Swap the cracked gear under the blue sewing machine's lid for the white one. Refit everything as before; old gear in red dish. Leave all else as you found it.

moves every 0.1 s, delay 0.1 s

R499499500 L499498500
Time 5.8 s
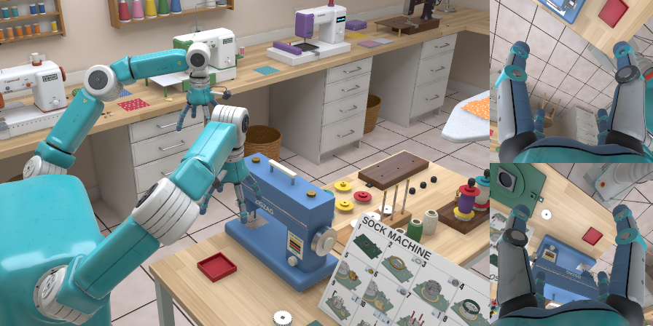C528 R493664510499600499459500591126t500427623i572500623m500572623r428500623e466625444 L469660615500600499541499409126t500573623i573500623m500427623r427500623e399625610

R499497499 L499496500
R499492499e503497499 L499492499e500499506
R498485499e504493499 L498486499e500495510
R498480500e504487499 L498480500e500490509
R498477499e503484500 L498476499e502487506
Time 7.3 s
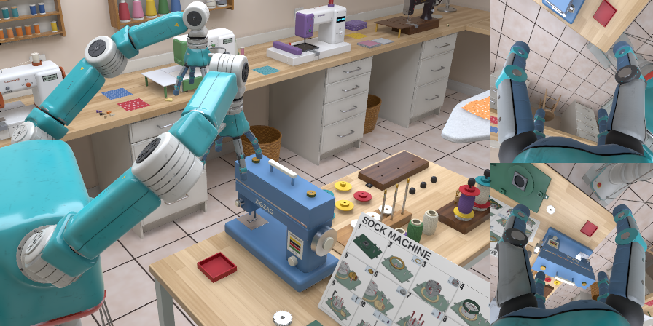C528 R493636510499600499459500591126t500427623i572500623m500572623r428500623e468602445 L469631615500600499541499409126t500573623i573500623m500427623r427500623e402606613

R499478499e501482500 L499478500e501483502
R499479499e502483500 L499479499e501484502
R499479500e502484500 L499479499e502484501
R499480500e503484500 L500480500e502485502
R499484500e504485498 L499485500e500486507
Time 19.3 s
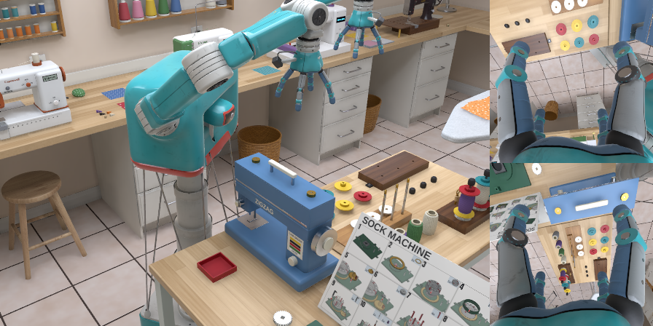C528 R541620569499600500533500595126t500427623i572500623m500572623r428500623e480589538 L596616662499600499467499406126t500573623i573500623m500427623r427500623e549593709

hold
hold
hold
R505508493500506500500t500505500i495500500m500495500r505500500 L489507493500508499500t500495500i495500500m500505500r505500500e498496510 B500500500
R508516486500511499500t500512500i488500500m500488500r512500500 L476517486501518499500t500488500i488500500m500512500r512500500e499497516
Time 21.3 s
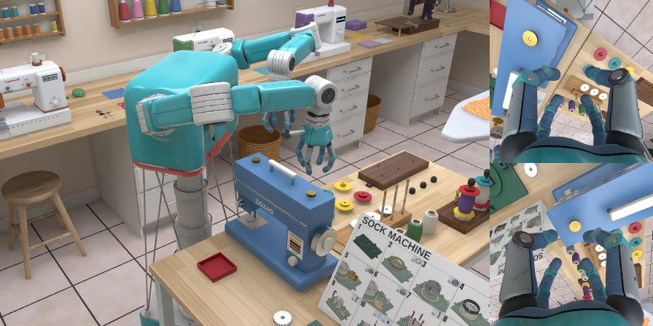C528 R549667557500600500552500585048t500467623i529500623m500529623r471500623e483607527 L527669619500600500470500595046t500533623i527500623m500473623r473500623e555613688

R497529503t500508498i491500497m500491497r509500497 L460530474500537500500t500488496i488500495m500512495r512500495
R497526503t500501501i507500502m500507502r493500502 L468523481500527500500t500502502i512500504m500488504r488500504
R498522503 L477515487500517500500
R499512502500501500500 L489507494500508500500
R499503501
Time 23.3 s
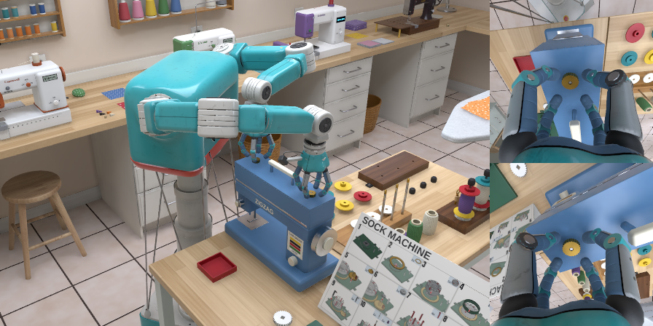C528 R548687559500600500553500585044t500472623i529500623m500529623r471500623e486615525 L512684609500600500523500597043t500528623i529500623m500471623r471500623e549625670

L498508500
L499505501
hold
L500499500
hold
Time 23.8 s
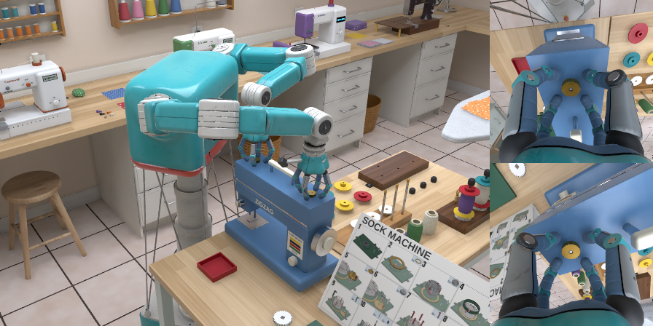C528 R548688559500600500553500585044t500472623i529500623m500529623r471500623e486616525 L511688609500600500523500597043t500528623i529500623m500471623r471500623e549627669

Rt500504500i496500500m500496500r504500500 Lt500496500i496500500m500504500r504500500
Rt500505500i495500500m500495500r505500500 Li495500500m500505500r505500500
Rt500505500i495500500m500495500r505500500 Lt500495500i495500500m500505500r505500500
Rt500505500i495500500m500495500r505500500 Lt500495500i495500500m500505500r505500500
Rt500505500i495500500m500495500r505500500 Lt500496500i495500500m500505500r505500500
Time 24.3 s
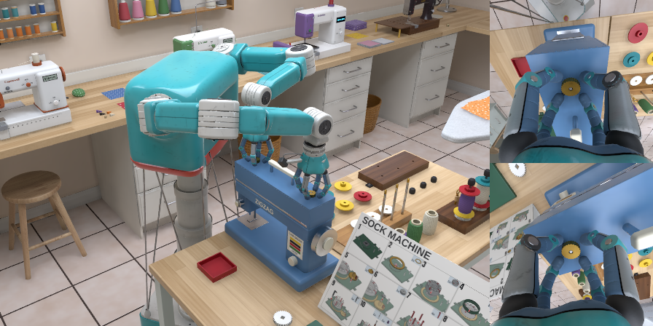C528 R548688559500600500553500585035t500476623i525500623m500525623r475500623e486616525 L511688608500600500523500597035t500524623i525500623m500475623r475500623e549627669

Rt500505500i495500500m500495500r505500500 Lt500495500i495500500m500505500r505500500
Rt500505500i495500500m500495500r505500500 Lt500496500i495500500m500505500r505500500
Rt500505500i495500500m500495500r505500500 Lt500495500i495500500m500505500r505500500
Rt500500499i495500500m500495500r506500500 Lt500501500i499500500m500505500r505500500
Rt500501499i498500499m500498499r502500499 Lt500501500m500501500r506500500
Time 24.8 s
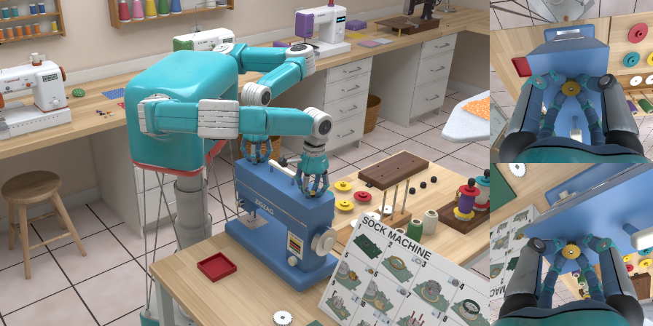C528 R548688559500600500553500585023t500482624i518500624m500518624r482500624e486616525 L511688608500600500523500597023t500519624i519500624m500482624r483500624e549627669

Rt500510495i487500493m500487493r513500493 Lt500494498i491500497m500507497r507500497
Rt500519490i476500485m500476485r524500485 Lt500485494i480500490m500519490r518500490
R499499500499497500500t500524486i469500479m500470479r531500479 L499499501499497500500t500482491i475500486m500524486r523500485
R500498500499483499500i470500480 L499499500499483500500
R500497501500467499500t500522487 L499498500500468500500
R500498501500455500500e500503499 L499498500500456500500r521500487
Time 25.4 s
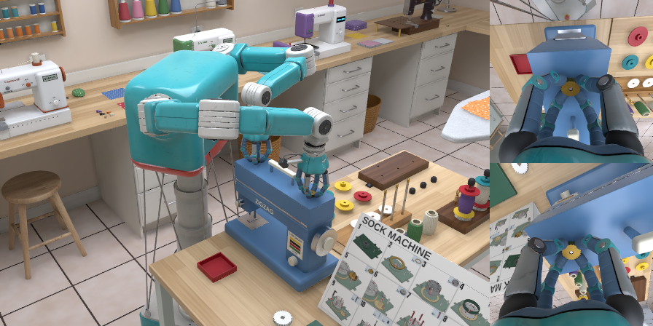C528 R548688559500600500544500590019t500484623i516500622m500516622r484500623e486616525 L511688608500600500513500599019t500517623i518500623m500484623r485500623e549627669

R500498501499448500500i471500480 L499498500499448500500
R500497501499446500500 L499498500499445500500t500482490i474500484m500525484r524500485
R500498500500445500500 L499498500499445500500t500480488i471500481m500527481r527500482e497490499
R500498500500445500500 L499498500499445500500t500478486i469500479m500530479r529500479
R499498501500445500500 L499498499499446500500
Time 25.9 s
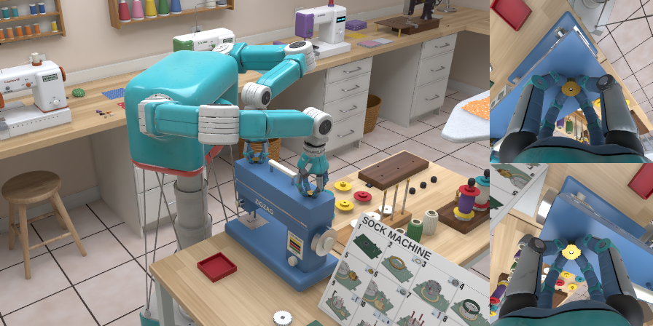C528 R548688559500600500453500588019t500484623i516500622m500516622r484500623e486619524 L511688609500600500427500569019t500517623i517500623m500484623r485500623e548623669

R499498501500445500500 L500498499499446500500
R499498501500445500500e500503499 L500498499499445500500
R499498500500445499500 L500498499499445500500
R500498501499445500500 L500498499499445500500e496488500
R499498501499446500500 L500498499499446500500
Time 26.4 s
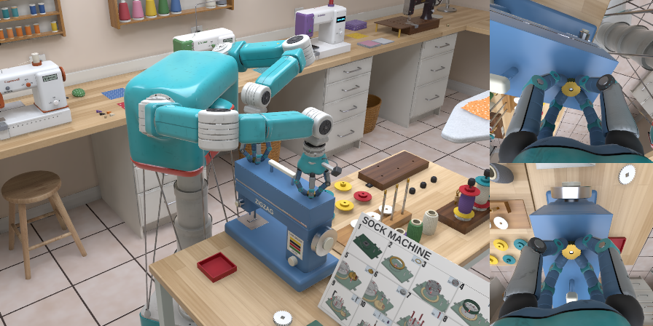C528 R548688559500600500400500504019t500484623i516500622m500516622r484500623e486622523 L511688609500600500404500473019t500516623i517500623m500484623r485500623e547619669

R499498500500446500500 L501498499499445500500
R499498500500445500500 L501498499500445500500
R499498500499445500500 L501498499500445499500
R499498501499445500500e500501500 L501498500499445499500e492484499
R499498500500445500500 L501498500499445499500
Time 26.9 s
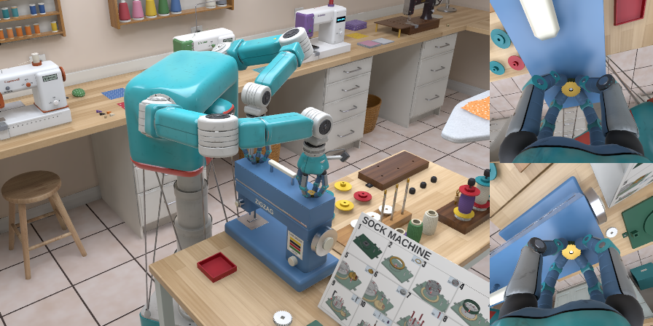C528 R548688559500600500445500417019t500484623i516500622m500516622r484500623e486625522 L511688609500600500473500404018t500516623i517500623m500484623r485500623e544613669

R499498500500445500500 L501498500500445500500
R499498500499445500500 L501499500500446500500i470499480m499529480r529499480
R499498501499445500500 L501499500500445499500
R499498500499445500500 L501498501500445499500i470499480m499529480r529499480
R500498500500446500500e499501499 L501499501499446500500i469499479m499530480r529499480
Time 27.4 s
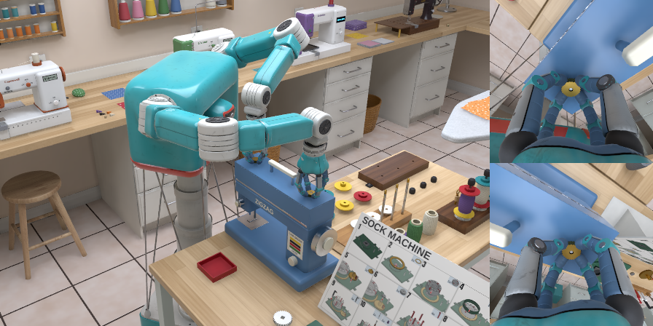C528 R548688559500600500544500410019t500484623i516500622m500516622r484500623e486627521 L511688608500600500569500428019t500516623i517500623m500484623r485500623e540605668

R500498500499446500500 L501499501499445500500i470499479m499530479r529499480e494491499
R499498500499445500500 L501499501500445500500i470499479m499530480r529499480e496495499
R499498500499445500500 L501499501500445500500i470499480m499530480r529499480e498498499
R500498500499445500500 L500499501500445500500i469499479m498530480r529499480e499499500
R500499500499449500500 L500499501500449500500i469498479m498530480r529498480e500500500
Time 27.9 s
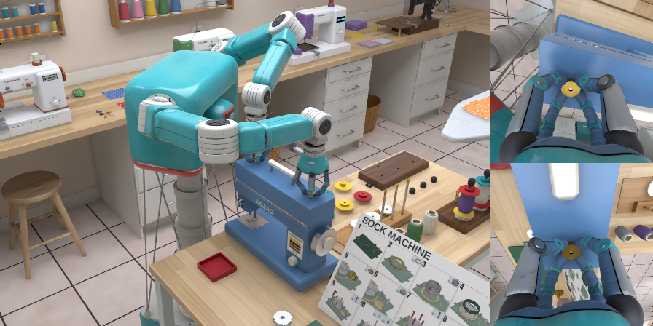C528 R548688559500600500598500481019t500484623i516500622m500516622r484500623e486628521 L511688608499600499599501512019t500516623i517500623m500484623r485500623e537601668

R499498500500468500500 L500499501500468500500t500481489i472498482m498527482r526498483
Lt500485492i477498487m498522487r521498488
Lt500484491i476498486m498524486r522498487
R500498500500500500500 Lt500482489i473498483m498527483r525498484
Lt500480487i470498480m498529480r528498481
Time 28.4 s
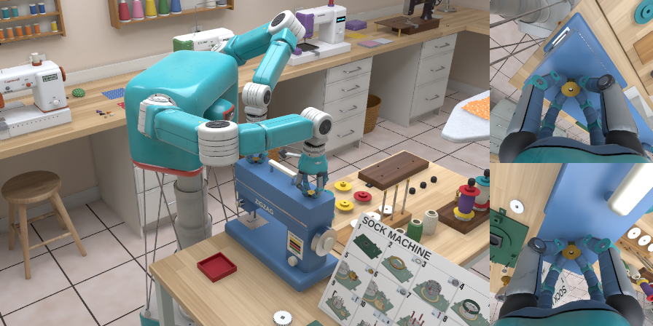C528 R548688559500600500592500539019t500484623i516500622m500516622r484500623e486629521 L511687608500600499576501565019t500516623i517500623m500484623r485500623e536600668

Lt500479487i469498479m498530479r529498480
Rt500517491i477499486m500477487r523499486 Lt500483490i476498485m498524485r523498486
R499498500500501500500t500506497i491500496m500492496r509500496 Lt500494497i491499496m499509496r508499496
R499499500500504500500t500499500i501500500m500501500r499500500 L500499501500504500500t500501500i501500500m500499500r499500500
R499499501500513500500t500498500i502500500m500502500r498500500 L500499501501513499500t500502500i502500500m500498500r498500500
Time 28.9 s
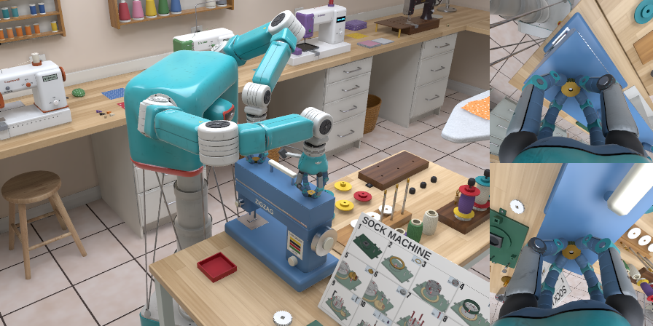C528 R548688559500600500592500539020t500484623i517500623m500517623r484500623e486629521 L511688608500600499576501565019t500516623i518500623m500483623r485500623e536601668

R500499501500524500500t500497500i503500500m500503500r497500500 L499499501501524499500t500503500i503500500m500497500r497500500
R500498501500538500500t500496500i503500500m500503500r497500500 L499498500500538500500t500504500i503500500m500497500r496500500
R499497501500551500500i503500500r497500500 L499497500500550500500t500505500i503500499m500496499r494500499
R499498501500557499500 L499498501500555500500t500503501i502500500r495500500
R499499500501558499500t500499500i502500500m500502500r498500500 L499499500501557500500t500501500m500498500r497500500
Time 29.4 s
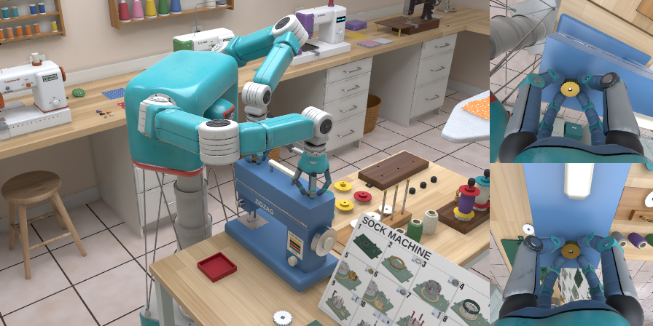C528 R549687559500600500598500483029t500479623i521500623m500521623r479500623e487628521 L512687608500600500599500514029t500522623i522500623m500479623r479500623e540605668

R499499500501558500500t500499500e498494500 L499499500501557500500
R499498500501558500500 L499499500500557500500
R499498500500558500500i501500500m500501500r499500500 L499498501500557500500t500501500
R499499500500558500500 L499498500500557500500
R499498500501558500500 L499499500500557500500
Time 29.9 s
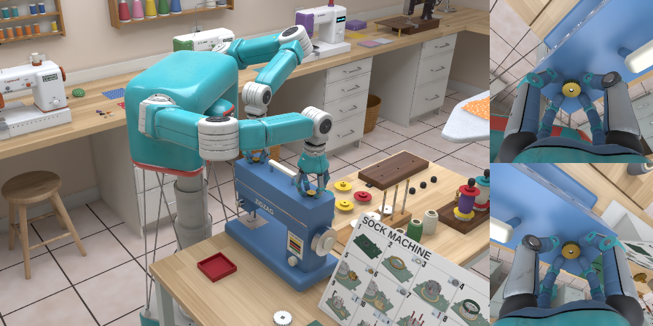C528 R548687559500600500530500405032t500477623i523500623m500523623r477500623e486626522 L512687609500600500560500420033t500523623i523500623m500476623r477500623e545613669

R499498501501558499500e499493501 L499499500500557500500
R499498501500558500500 L498499501501557500500
R499498501500558500500 L499499501500556499500
R499499500500558500500 L499499500500556500500
R499499500501558500500 L500498500500557500500
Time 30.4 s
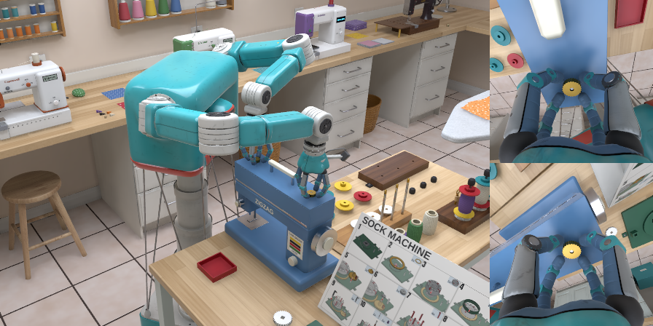C528 R548687559500600500429500430032t500477623i523500623m500523623r477500623e486623522 L511687609500600500458500409033t500524623i523500623m500476623r477500623e547619669

R499499500501558500500 L499498500500557500500
R499498500500558500500e500493502 L499499500500557499500
R499498501500558499500 L499499500501557499500
R499498501500558499500 L499499501501557500500
R499499500501558500500 L499499500500557500500
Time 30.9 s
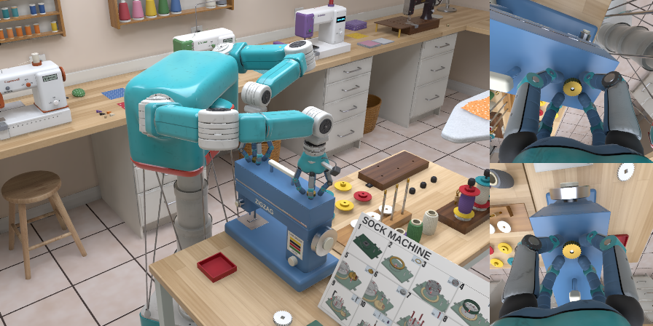C528 R548687559500600500405500531032t500477623i523500623m500523623r477500623e486621523 L511687608500600500400500493033t500524623i523500623m500476623r477500623e548624669

R500499500501558500500e500492503 L499499500500557500500
R499498500500559500500 L499499500501557500500
R499498501500558500500 L499499501501557500500
R499500501501558500500 L499499501500557500500
R499500500501554500500 L499499500500553500500
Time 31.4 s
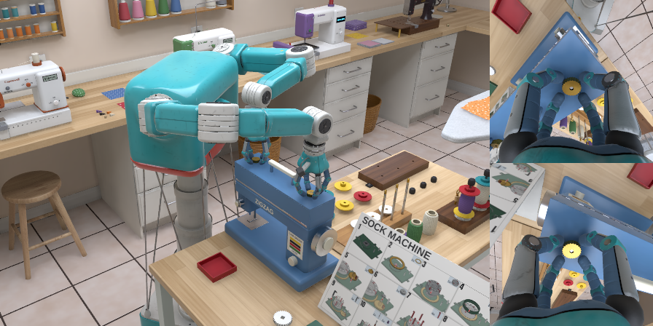C528 R548687559500600500474500596032t500477623i523500623m500523623r477500623e486617524 L511687608500600500438500578033t500524623i523500623m500476623r477500623e549628669

R499499500500534500500 L499499500500533499500
R499499501500512500500 L499499500500512499500
R499499501
hold
Rt500504500i496500500m500496500r504500500 Lt500496500i495500500m500504500r504500500
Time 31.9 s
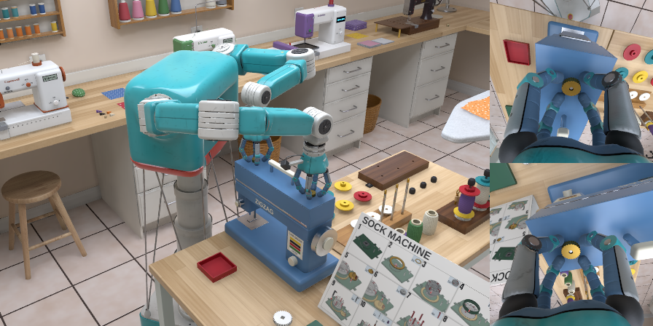C528 R548688559500600500535500593032t500477623i523500623m500523623r477500623e486616525 L511687608500600500495500600033t500524623i523500623m500476623r477500623e549630669

R499499500t500505500i495500500m500495500r505500500 L499498501500499500500m500505500
R499499500500499500500t500505500r505500500 L499498501500498500500t500495500i494500500m500505500r505500500
R499498500500497500500t500505500i495500500m500495500r505500500 L499499500500497500500t500495500i494500500m500505500r505500500
R499498500500493500500t500499500i495500500m500495500r505500500 L500499500500493500500t500495500i499500499m500505500r505500500
R499499500500480500500t500501500i499500500m500499500r501500500 L500499500500480500500t500501500i500500499m500506500r505500500
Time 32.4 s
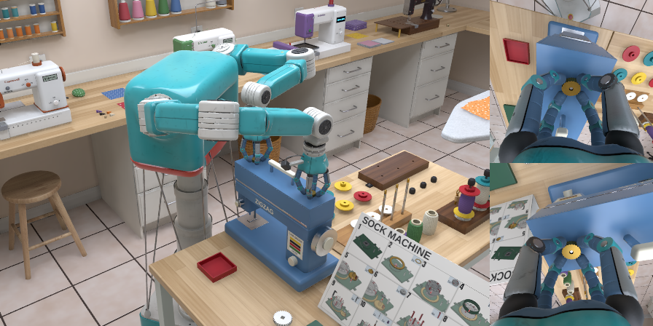C528 R548688559500600500533500594023t500482624i519500623m500519623r482500623e486616525 L511687608500600500493500600024t500519623i519500624m500481623r481500623e549630669

R499499500500466500500t500507497i492500496m500492496r508500496 L500499500500466500500t500496498i492500497m500505498r505500498
R499499500499455500500t500513494i485500492m500486492r515500492e500502499 L499499500499455500500t500491495i483500493m500512493r511500494
R499498500499447499500t500515492i480500489m500481489r520500489 L499499501499448500500t500488495i482500492m500513492r512500493
R499498500500443500500 L499499501499445500500t500489495
R499498500500443500500 L499498500500445500500
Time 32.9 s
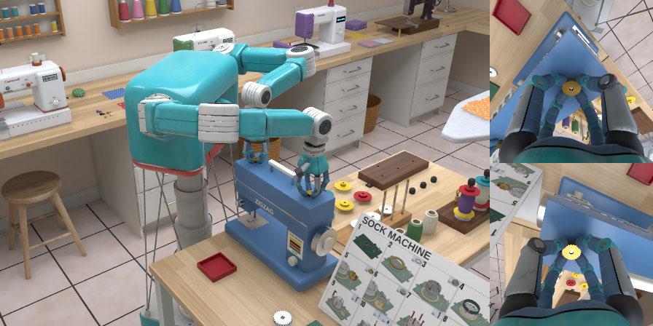C528 R548688559500600500477500597020t500483623i517500623m500517623r483500623e486618524 L511687608500600500440500580020t500518623i518500623m500484623r484500623e549628669

R499498500499443500500t500513493i482500490 L499498500500445500500e498491500
R499498500499443500500 L499498500499444500500
R499498500499444500500 L499498500499444500500m501513493r514501493
R499498500500444500500e500503499 L499498500500445500500m501512494r513501494
R499498500500443500500 L500498499500445500500i485501493r513501494
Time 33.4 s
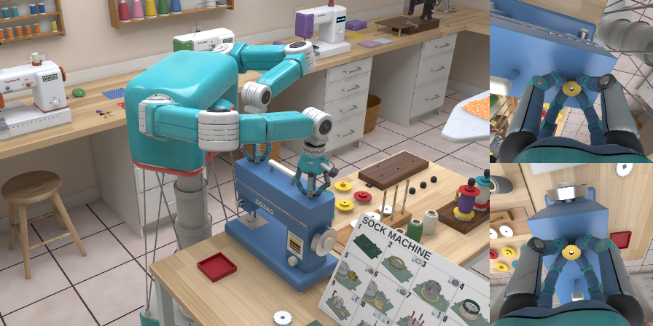C528 R548688559500600500404500527020t500484623i517500623m500517623r484500623e486622523 L511687609500600500401500489020t500518623i517500623m500484623r483500623e548624669

R499498500500443500500 L500498499499445500500t500489495i483501492m501514493r515501493
R499498500500444500500 L500498499499445500500t500487494i481501491m501516492r517501491
R499498500499444500500 L500498500499444500500t500486493i480501489m501518490r519501489
R499498500499443499500e500502499 L500498500500444499500i480501489r519501489e495487499
R499498500500443500500 L500498499500444500500i480501489r519501490
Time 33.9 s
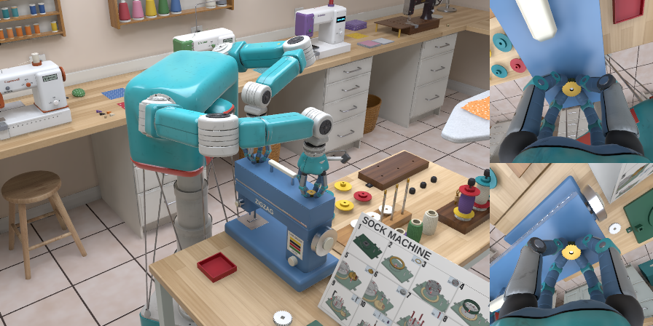C528 R548688559500600500430500429020t500483623i517500623m500516622r484500623e486625522 L511687609499600500459500409020t500517623i516500623m500484623r483500623e547620670

R499498500500443500500 L500498499500444500500i480501489r519501490
R500498500499443500500 L501498500499445500500
R499498500499443500500 L500498500499445499500
R499498500499443500500 L501498500500444500500
R499498500500443500500e500500500 L501498500500444500500
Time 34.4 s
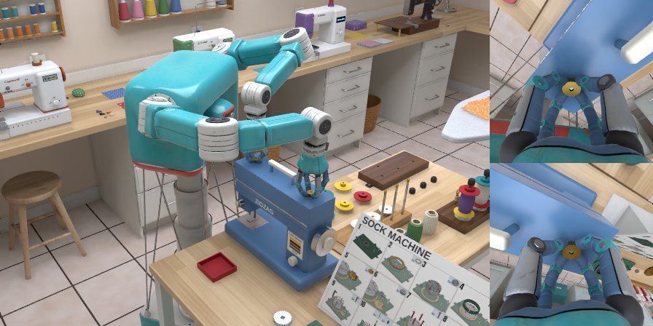C528 R548688559500600500529500404020t500483623i517500623m500516622r484500623e486627522 L511687609500600500559500419019t500517623i516500623m500484623r484500623e545613669

R499498500500444500500 L501499500500445500500e491484498
R499498500499443500500 L501498500500444500500
R499498500499443500500 L501498500500444499500
R499498500499443500500 L501499501500444499500
R499498500499447500500 L500499501499448500500
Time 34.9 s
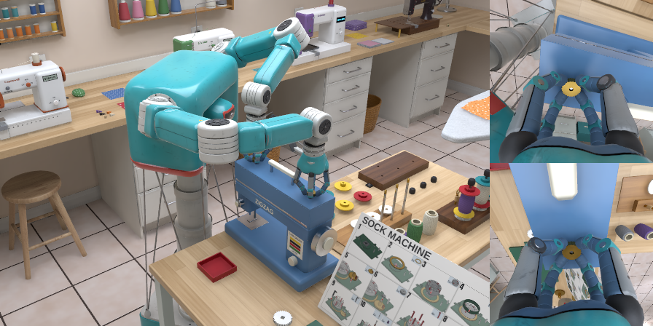C528 R548688559500600500599500490020t500484623i517500623m500517622r484500623e486628521 L511687608500600500598500521019t500517623i517500623m500484623r484500623e540605668

R499498500500467500500 L500498501500468500500
L500498501500489500500
hold
R499498500499500500500
hold
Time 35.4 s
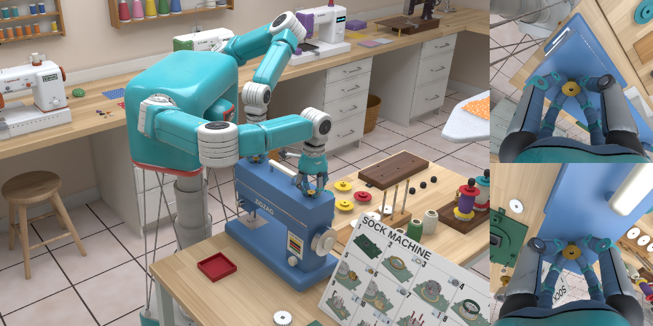C528 R548688559500600500592499540020t500484623i517500623m500517623r484500623e486629521 L511687608499600500576501565019t500517623i517500623m500484623r484500623e537601668

Rt500510496i486500493m500486493r514500493 Lt500490495i484501492m501514493r514501493
R499498500500501500500t500503499i495500498m500495498r505500498 Lt500497499i494500498m500505498r505500498
R499498500500504500500t500499500i501500500m500501500r499500500 L500499501500504499500t500501500i501500500m500499500r499500500
R499498500500513500500t500498500i502500500m500502500r498500500 L500499501501514499500t500502500i502500500m500498500r498500500
R499498500500524500500t500497500i503500500m500503500r497500500 L500499501501525500500t500503500i503500500m500497500r497500500
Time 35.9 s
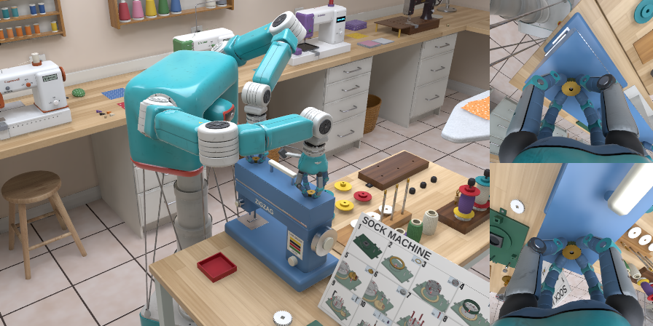C528 R548688559500600500593500538022t500483623i518500623m500518623r483500623e486629521 L511687608500600499577501564022t500518623i518500624m500482623r483500623e537601668

R500498501501538500500t500496500i503500500m500503500r496500500 L500499500500539500500t500504500i503500500m500497500r496500500
R500498501501550500500i503500500e500495501 L499499501500550500500i505500499m500496499r496500500
R499498501500555500500r497500500 L499499501501555500500i503500499m500496499
R499498500500556500500t500499500m500501500 L499499500501556500500t500501500m500498500r498500500
R499499500501556500500t500499500m500501500 L499499500500556500500t500501500
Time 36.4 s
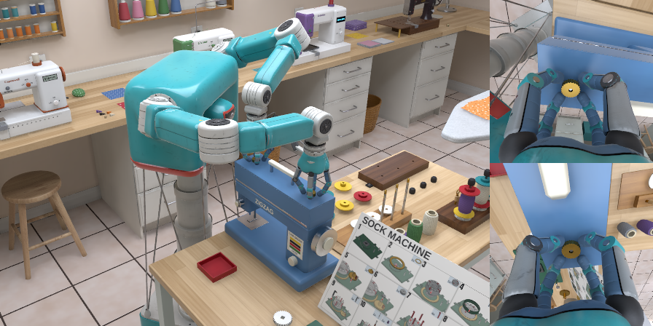C528 R548687559500600500593500464030t500478623i522500623m500522623r478500623e486628521 L512687609500600500600500493031t500522623i523500623m500478623r478500623e542607669

R499499501501557499500m500501500r499500500 L499499500500556500500
R499498501500557499500m500501500e499493501 L499498501500556500500
R499498500500556500500 L498498500500556500500
R499498500501556500500 L499499500500556500500
R499499500501556500500 L499499500500556499500
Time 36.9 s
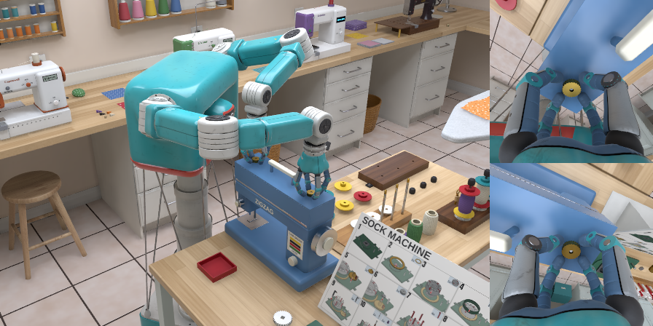C528 R548687559500600500513500401032t500477623i523500623m500523623r477500623e486625522 L511687609499600500542500409033t500523623i524500623m500476623r477500623e546615669

R499499500500556500500 L499499500500556499500
R499498501500557500500 L499499501501557500500
R499498501500557500500e500493502 L499499501501556500500
R499499500501556500500 L499499500500556500500
R499499500501556499500 L499498500500556500500
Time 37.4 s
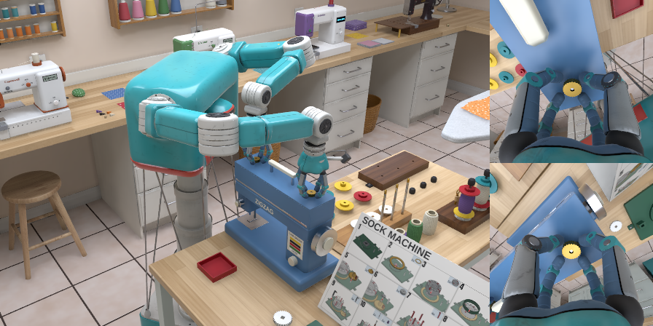C528 R548687559500600500419500441032t500477623i523500623m500523623r477500623e486623522 L511687608500600500441500419033t500523623i524500623m500476623r477500623e548621669

R499499500500557500500 L499499500500557500500
R500498501500556500500 L499499501500556500500
R500498501500556500500e500491503 L499499501500556500500
R499498501500556500500 L499498500501556499500
R498498500500557500500 L499498500501557499500
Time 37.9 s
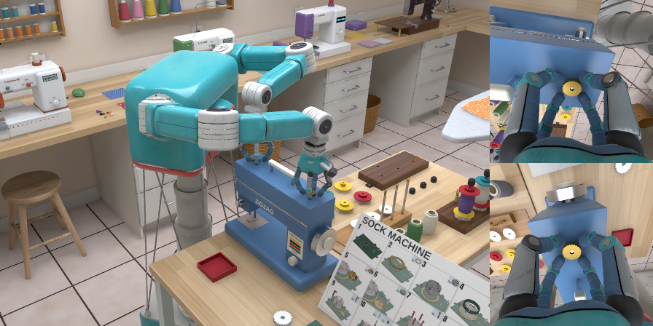C528 R549687559500600500409500541032t500477623i523500623m500523623r477500623e486620523 L511687609499600500401500512033t500523623i524500623m500476623r477500623e549626670

R498499500501557500500 L499499500500557500500
R499499500501556499500 L499499500500556500500
R500499501500556500500 L499499501500556500500
R499499500500553500500 L499499501501552500500
R499499500500533500500 L500499500501533499500
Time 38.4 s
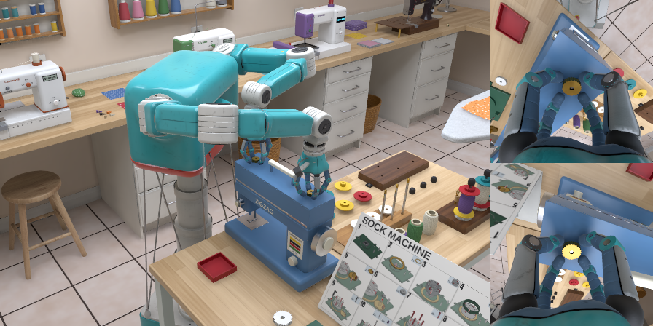C528 R548687559500600500492500600032t500477623i523500623m500523623r477500623e486618524 L511687608500600500462500593033t500523623i524500623m500476623r477500623e550629669

hold
R499498501500502500500 L499498500500502500500
hold
L499499501
hold
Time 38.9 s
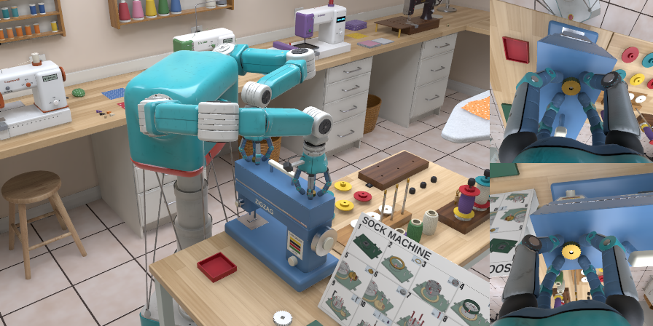C528 R548687559500600500522500598032t500477623i523500623m500523623r477500623e486617525 L511687608500600500491500600033t500523623i524500623m500476623r477500623e549630669

hold
R500499500500499500500t500505500i495500500m500495500r505500500 L499499500500499500500t500495500i495500500m500505500r505500500
R500499500500498500500 L499498500500498500500
R499499500500497500500t500505500i495500500m500495500r505500500 L499498500500497500500t500495500i495500500m500505500
R498498500500493500500t500505500i494500500m500495500r505500500 L499499500499493500500t500495500i495500500m500505500r505500500
R499498500500480500500t500501500i499500500m500495500r505500500e499498500 L499499500499480500500t500499500i495500500m500505500r505500500
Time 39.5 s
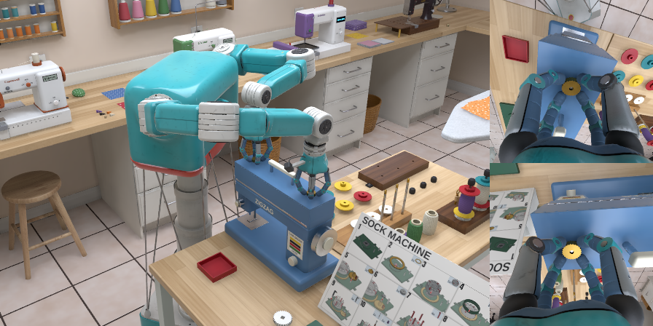C528 R548687559500600500519500598024t500482623i519500624m500519623r481500623e486617525 L511687608500600500488500599025t500519623i520500623m500481623r481500623e549630669

R499499500500467500500t500502499i497500499m500497499r502500499 L500499500500467500500t500500499i499500500m500505500r503500500
R499499500500456500500t500507496i490500495m500490495r509500495 L500499500500456500500t500495498i494500498m500505498r505500498
R499499500500448500500t500513494i482500491m500484491r516500491 L499499500500448500500t500489495i487500493m500512493r512500493
R499499500499445500500t500515492i479500488m500480488r520500488 L499499501500445500500t500484492i480500489m500518489r519500489
R499498500499445499500t500514493i480500489r519500489 L499499500499445500500t500484492i480500488m500518489r519500489
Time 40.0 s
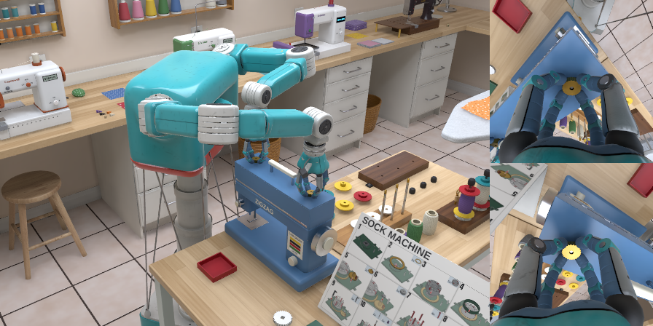C528 R548687559500600500464500593021t500483623i517500623m500517623r483500623e486619524 L511687608500600500437500578021t500519624i518500624m500484624r483500624e549628669

R499498500500445499500m500481489r519500490 L499498500499445500500i480500489m500518490e498490500
R499498500500445500500 L499498500500445500500
R499498500499445500500m500481490 L499498500500445500500
R499498500499445500500e501502500 L499498500499445500500
R499498500500445500500 L499498499499445500500
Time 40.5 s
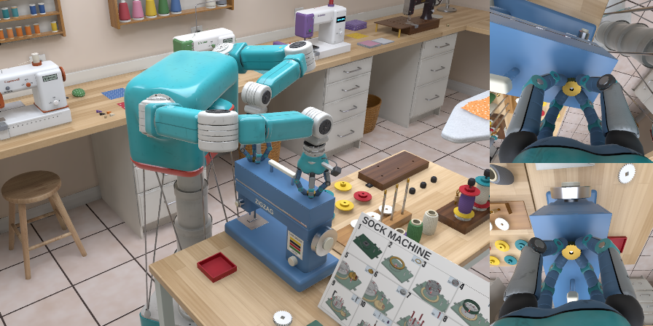C528 R548688559500600500400500506020t500484623i516500623m500517623r483500623e486622523 L511687609500600500403500476019t500517623i517500623m500484623r484500623e548624669

R499498500500445500500 L500498499500445500500
R499498500499445500500 L500498499500445500500
R499498500499445500500 L500498499499445499500i481501490r519501489
R499498500500444500500 L500498499499445499500
R499498500500444500500e499501499 L500498499499445500500
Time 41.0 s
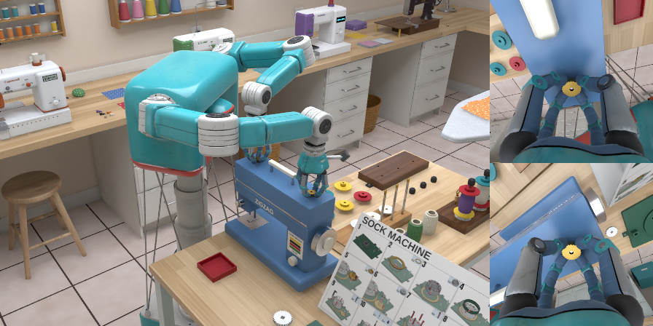C528 R548687559500600500444500417020t500484623i516500623m500517623r483500623e486624522 L511687609500600500472500404019t500517623i517500623m500484623r484500623e547620669

R499498500499445500500 L501498500500445500500
R499498500499445500500 L501498500500445500500
R499498500500445500500 L501498500500445499500e493485499
R499498500500445500500 L501498500500445499500
R499498500499445500500 L501498500500445500500
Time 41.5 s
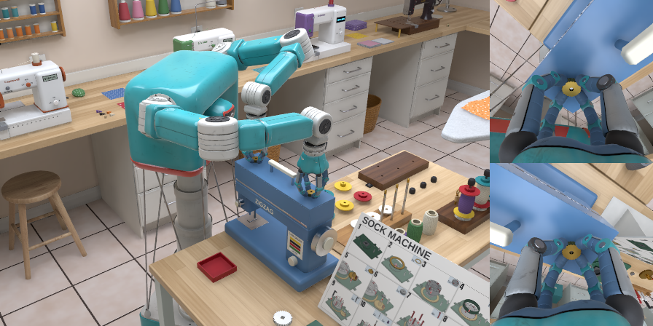C528 R548687559500600500534500406020t500484623i517500623m500517623r484500623e486626522 L511687609499600500560500420019t500517623i517500623m500484623r484500623e545614669

R500498500499445500500 L501498500499444500500
R499498500499445500500 L501498500499445499500
R499498500499445500500e500500500 L501498501500445499500
R500498500499445500500 L501498501500445500500
R500498500500448500500 L501499501500449500500
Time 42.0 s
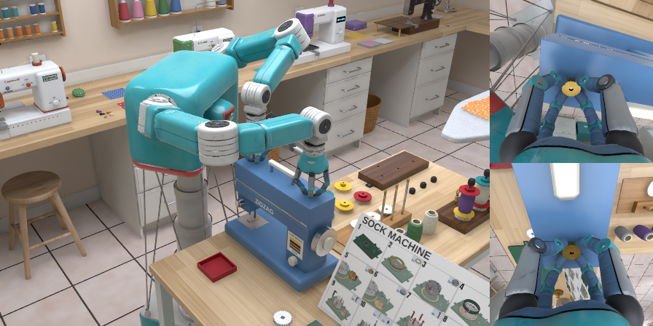C528 R548687559500600500598500481020t500484623i517500623m500517623r484500623e486628521 L511687608500600499599500511019t500517623i517500623m500484623r484500623e541606668

R499498500500468500500 L501499501500468500500
R499498500499488500500 L500498501500488500500
Lt500486493i481501490r518501490
R499498500500500500500 Li481501490r519501490
Rt500510495i485500492m500485492r514500493 Lt500489495i485501493m500515493r514501493
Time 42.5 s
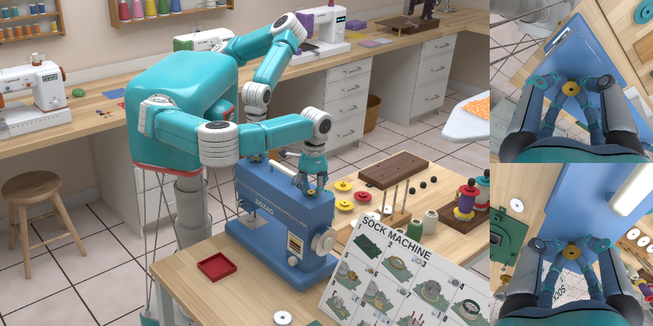C528 R548687559500600500591500541020t500484623i517500623m500517623r484500623e486629521 L511687608500600500576501566019t500517623i517500623m500484623r484500622e538602668

R500498500500502500500t500503499i495500498m500495498r505500498 L500499501500502499500t500496499i495500498m500505498r505500498
R500498500500504500500t500499500i501500500m500501500r499500500 L500499501500504499500t500501500i501500500m500499500r499500500
R499498500500513500500t500498500i502500500m500502500r498500500 L500499501501513500500t500502500i502500500m500498500r498500500
R499499500500524500500t500497500i503500500m500503500r497500500 L500499501501524500500t500503500i503500500m500497500r497500500
R500499501500538500500t500496500i503500500m500504500r496500500 L500499501500539500500t500504499i504500499m500496499r496500499
